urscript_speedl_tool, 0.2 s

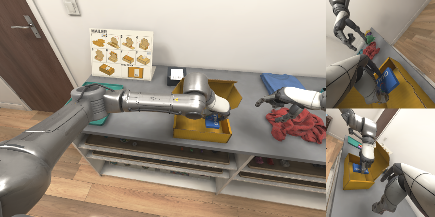R 392 408 375, -16 95 25, -67 -30 68, 46, tips 12 8 134, 16 93 136, 7 47 80, -11 43 72. L 218 494 416, 4 95 31, -99 0 12, 34, tips 12 -12 134, 16 -77 135, 7 -48 68, -11 -46 60. Base. Head 9 46. Camera 590, 0 72 69, 100 0 0

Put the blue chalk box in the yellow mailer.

speedl(in_tool([0.000, 0.000, 0.000, 0.00, 0.00, 0.00]), a=5) # right
rq_move(143) # right
set_thumb([0.000, 0.000, 0.000]) # right
set_index([0.000, 0.000, 0.000]) # right
set_middle([0.000, 0.000, 0.000]) # right
set_ring([0.000, 0.000, 0.000]) # right
speedl(in_tool([0.023, 0.002, 0.130, 0.00, 0.00, 0.00]), a=5) # left
rq_move(207) # left
set_thumb([0.000, 0.000, 0.000]) # left
set_index([0.000, 0.000, 0.000]) # left
set_middle([0.000, 0.000, 0.000]) # left
set_ring([0.000, 0.000, 0.000]) # left
set_base([0.000, 0.000, 0.00])
set_head([0.00, 0.00])
